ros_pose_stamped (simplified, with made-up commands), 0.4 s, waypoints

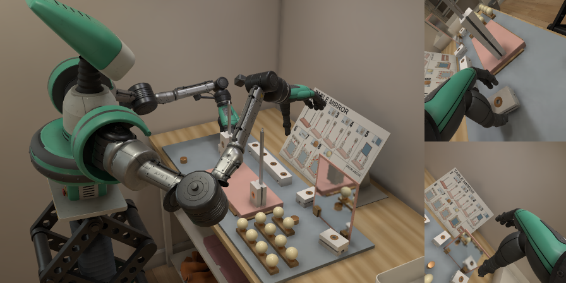R 546 -268 416, 34 0 -94, 89 33 32, 96, tips 15 -12 123, 21 106 124, 4 106 125, -13 107 122, -28 104 102. L 574 264 71, 1 0 -100, 9 100 0, 64, tips 15 -7 124, 24 -86 125, 6 -87 125, -10 -40 66, -21 -39 60. Base. Camera -158 -1273 1026, 35 80 -49, 91 -41 -2
right_pose: {position: {x: 0.5465, y: -0.2682, z: 0.4156}, orientation: {x: 0.568, y: 0.805, z: 0.100, w: 0.139}}
right_gripper: {position: 0.0960}
right_thumb: {thumb_x: 0.0150, thumb_y: -0.0121, thumb_z: 0.1230}
right_index: {index_x: 0.0211, index_y: 0.1057, index_z: 0.1242}
right_middle: {middle_x: 0.0040, middle_y: 0.1064, middle_z: 0.1253}
right_ring: {ring_x: -0.0125, ring_y: 0.1067, ring_z: 0.1216}
right_little: {little_x: -0.0281, little_y: 0.1044, little_z: 0.1022}
left_pose: {position: {x: 0.5738, y: 0.2639, z: 0.0714}, orientation: {x: 0.046, y: 0.999, z: 0.001, w: 0.003}}
left_gripper: {position: 0.0640}
left_thumb: {thumb_x: 0.0147, thumb_y: -0.0074, thumb_z: 0.1245}
left_index: {index_x: 0.0238, index_y: -0.0862, index_z: 0.1253}
left_middle: {middle_x: 0.0061, middle_y: -0.0865, middle_z: 0.1255}
left_ring: {ring_x: -0.0097, ring_y: -0.0401, ring_z: 0.0659}
left_little: {little_x: -0.0210, little_y: -0.0390, little_z: 0.0598}
base: {forward: 0.0000, left: 0.0000, turn_left: 0.000}

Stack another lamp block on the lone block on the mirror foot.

right_thumb: {thumb_x: 0.0149, thumb_y: -0.0120, thumb_z: 0.1231}
right_index: {index_x: 0.0211, index_y: 0.1056, index_z: 0.1242}
right_middle: {middle_x: 0.0039, middle_y: 0.1063, middle_z: 0.1253}
right_ring: {ring_x: -0.0126, ring_y: 0.1067, ring_z: 0.1216}
right_little: {little_x: -0.0282, little_y: 0.1043, little_z: 0.1022}
left_pose: {position: {x: 0.5748, y: 0.2635, z: 0.0399}, orientation: {x: 0.043, y: 0.999, z: 0.003, w: 0.006}}
left_gripper: {position: 0.0647}
left_thumb: {thumb_x: 0.0146, thumb_y: -0.0076, thumb_z: 0.1245}
left_index: {index_x: 0.0237, index_y: -0.0863, index_z: 0.1253}
left_middle: {middle_x: 0.0060, middle_y: -0.0867, middle_z: 0.1255}
left_ring: {ring_x: -0.0097, ring_y: -0.0402, ring_z: 0.0654}
left_little: {little_x: -0.0212, little_y: -0.0394, little_z: 0.0594}
base: {forward: 0.0000, left: 0.0002, turn_left: 0.000}
